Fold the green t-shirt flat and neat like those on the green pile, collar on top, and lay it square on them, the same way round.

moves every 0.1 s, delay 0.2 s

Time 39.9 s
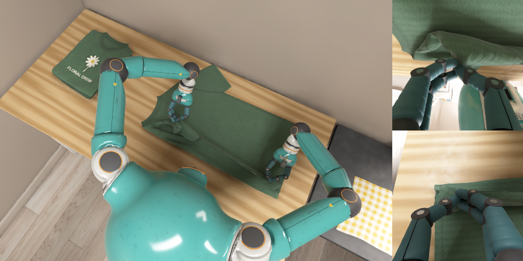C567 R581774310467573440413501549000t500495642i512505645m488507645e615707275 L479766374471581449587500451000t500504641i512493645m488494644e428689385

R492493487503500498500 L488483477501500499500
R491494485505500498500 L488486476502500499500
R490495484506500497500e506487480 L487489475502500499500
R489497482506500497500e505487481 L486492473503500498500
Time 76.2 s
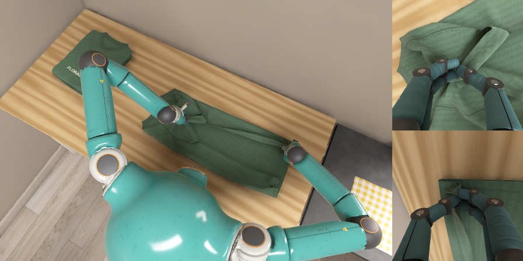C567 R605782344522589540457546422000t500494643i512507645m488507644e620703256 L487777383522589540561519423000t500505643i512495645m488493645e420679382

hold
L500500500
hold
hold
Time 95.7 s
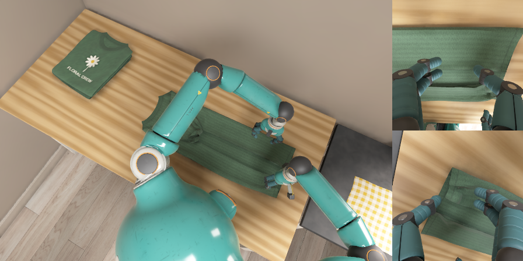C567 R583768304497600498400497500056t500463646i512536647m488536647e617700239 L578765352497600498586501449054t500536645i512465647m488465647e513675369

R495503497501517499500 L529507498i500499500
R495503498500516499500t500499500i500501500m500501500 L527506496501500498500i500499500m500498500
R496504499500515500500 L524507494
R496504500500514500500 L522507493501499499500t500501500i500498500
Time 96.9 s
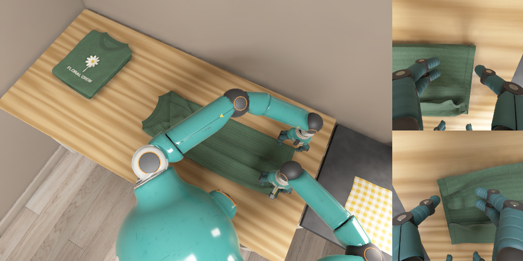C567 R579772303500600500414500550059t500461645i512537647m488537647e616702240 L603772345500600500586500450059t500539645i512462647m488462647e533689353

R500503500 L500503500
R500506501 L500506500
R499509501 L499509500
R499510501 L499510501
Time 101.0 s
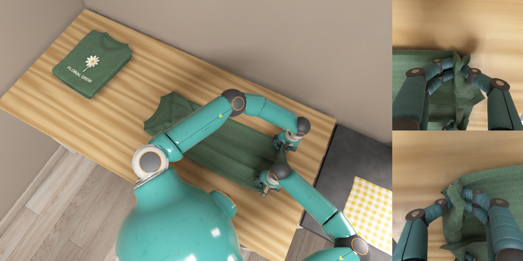C567 R575784307500600500413500550006t500489642i512512644m488512644e614711245 L598785348500600500587500450008t500512643i512488645m488488645e531694356

R498502502t500515493i500487495m500488496 L498501502t500487494i500510496m500511496
R498502502t500518491i500485493m500485494 L498501502t500483492i500514495m500514495
R498502501t500519490i500484493 L498501502t500481491i500515494m500515494
R497502501t500520490i500484493m500485494 L498501502t500479489i500516493m500516492
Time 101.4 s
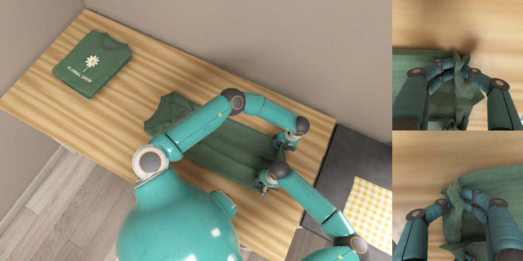C567 R574784307500600500413500550005t500489642i512511645m488511644e613711246 L598785348500600500586500450006t500512643i512489645m488489645e530694357

R497502501 L498501501i500517493m500517492
R497502501 L498501501t500479489
R498502501i500483493m500484493 L498501502
R498502501 Li500517492
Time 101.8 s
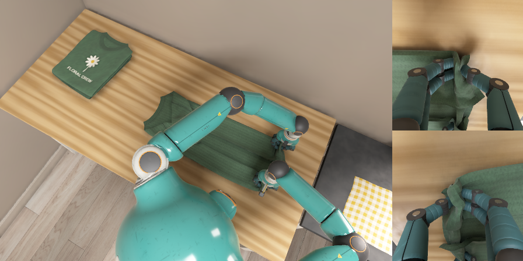C567 R573784307500600500414500550004t500489642i512511645m488511644e613711246 L597785349500600500586500450005t500512643i512489645m488489645e530693358

L499501501
hold
Lt500478489
hold
hold
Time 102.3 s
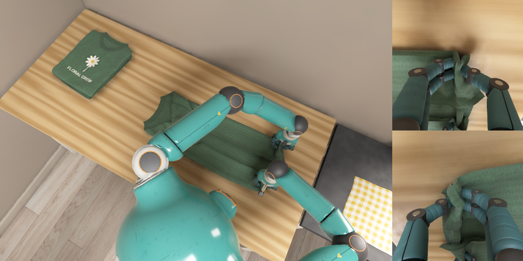C567 R573784308500600500413500550004t500489642i512511645m488510644e613711247 L596785349500600500586500450005t500512643i512489645m488490645e530693358

hold
Lm500518492
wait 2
Lt500478488
hold
R499501500
R496498502 L496498502
R492494504i500483492 L492493504
R489490506t500520490 L490489505
R489488506 L489488506
R488487506m500484493 L487487506
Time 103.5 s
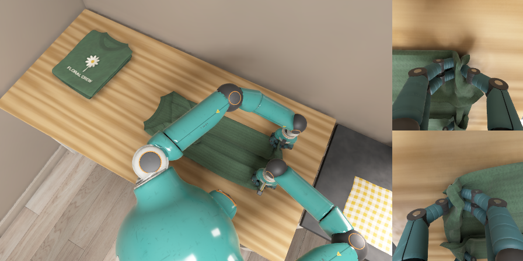C567 R570782309500600500413500550004t500490643i512511645m488510644e612710249 L594782351500600500586500450005t500512643i512489645m488490645e527690361

R486486507t500520489 L487485507
R485484508m500483493e494489513 L486484508
R484483509 L484483508
R484482509 L483482508
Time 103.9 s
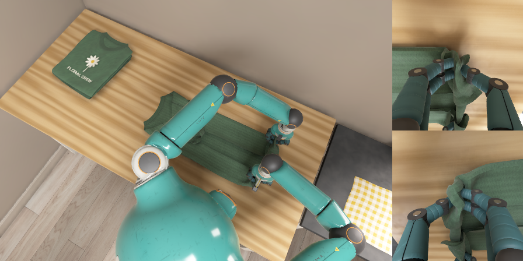C567 R564776312500600500413500550004t500490643i512511645m488510645e610707254 L588776354500600500586500450005t500512643i512489645m488490645e522684365

R482482509 L482482509
R482481509t500521489i500482492m500483492 L482481509
R481480510 L481481509
R481479511 L481479510
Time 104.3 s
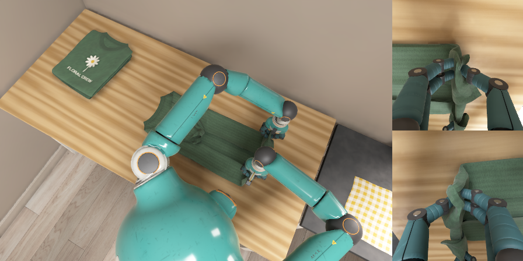C567 R557767316500600500413500550003t500490643i512511645m488510645e606702260 L580768358500600500586500450005t500512643i512489645m488490645e513677370

R480479510 L480479510
R480478511 L480478510
R480478511 L480478510e476484506
R479478511 L480478511e477485505
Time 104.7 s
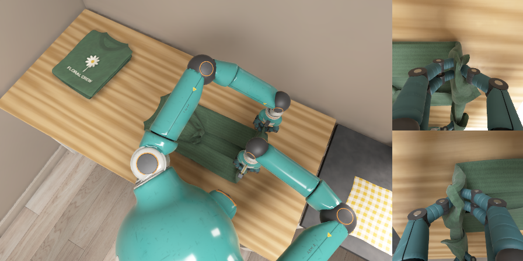C567 R548758321500600500413500550003t500490643i512511645m488510645e601698267 L572758362500600500586500450005t500512643i512489645m488490645e504671374

R480478510 L479478511e476487505
R480479510 L479479510e477490505
R480478511 L480478510e475489504
R480479510 L481480510e478491503
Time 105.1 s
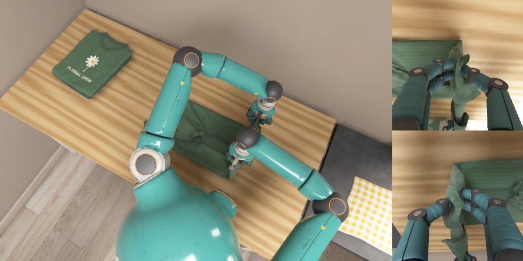C567 R539748325500600500413500550003t500490643i512511645m488510645e594692274 L563749367500600500586500450005t500512643i512489645m488490645e493665376

R481479510 L481479510
R482481510 L482480509
R482481510 L482481509
R483482509 L483482509
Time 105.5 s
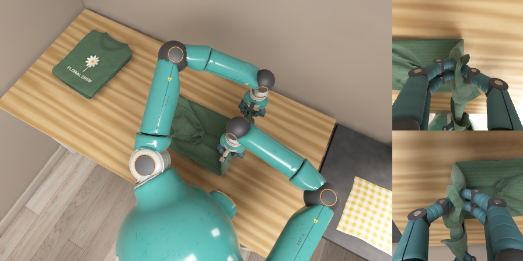C567 R531739330500600500413500550003t500490643i512511645m488510645e586687280 L555740371500600500586500450005t500512643i512489645m488490645e483661378

R484483508501500500500 L484483508
R485483508 L485484508
R486484507 L486484507
R487486507 L487486506
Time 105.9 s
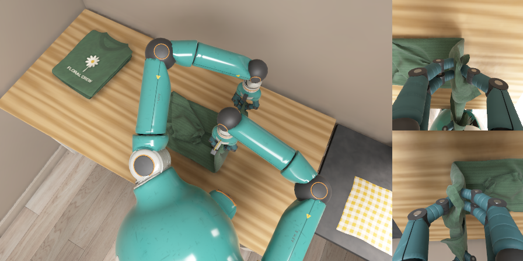C567 R524732333500600500413500550003t500490643i512511645m488510645e579682283 L548732375500600501586500450005t500512643i512489645m488490645e474659378

R488487506e485487505 L488487506499500501500
R489489505e487489504 L490488506
R491490505 L491490505500500500500
R495494503 L494495503
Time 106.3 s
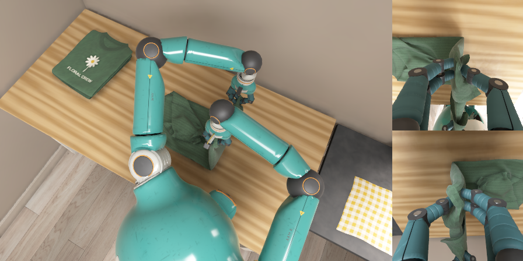C567 R519726336500600500413500550003t500490643i512511645m488510645e573678285 L543726378500600500586500450005t500512643i512489645m488490645e468659378

hold
hold
hold
hold
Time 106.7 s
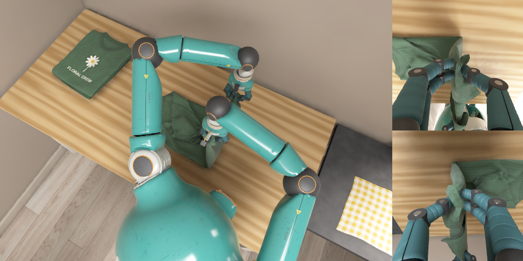C567 R517724337500600500413500550003t500490643i512511645m488510645e571677286 L541725378500600500586500450005t500512643i512489645m488490645e466659378

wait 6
L501499499
R501500499 B500501500
R503500499 L502500499 B499502500
R503500498 L503500498 B499503500
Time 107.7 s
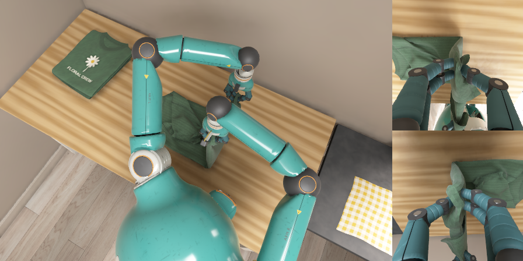C567 R517725337500600500413500550003t500490643i512511645m488510645e572677286 L541725378500600500586500450005t500512643i512489645m488490645e467659378

R503500497 L504500497 B499504501
R504500497500501500500 L506500497 B498506501
R506500497 L506500497 B498506501
R506500496 L506500496 B498507501
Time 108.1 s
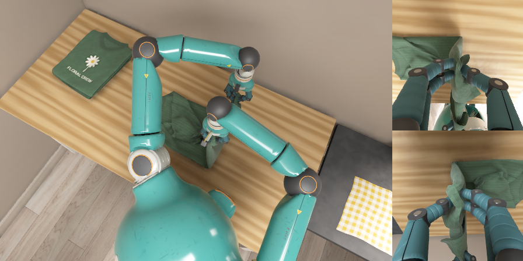C567 R517725337500600500413500550003t500490643i512511645m488510645e572677286 L541725378500600500587500450005t500512643i512489645m488490645e467658379

R507499495 L508500495e508495497 B498508501
R509500495 L509500495 B497508501
R509500495 L509499495 B497509502
R509500494 L510500493500501500500 B497510502
